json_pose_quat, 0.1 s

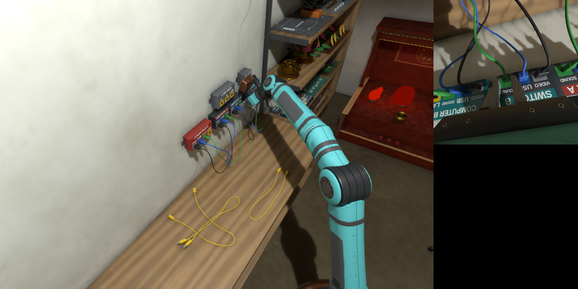R 904 -443 264, 72 9 -69, -12 99 0, 24. Camera 213 449 1037, 52 -51 -68, -73 -68 -6
{"arm": {"position": [0.904, -0.443, 0.264], "rotation": [0.393, -0.054, 0.918, 0.025], "gripper": 0.024}}

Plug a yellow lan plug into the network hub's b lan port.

{"arm": {"position": [0.901, -0.443, 0.267]}}
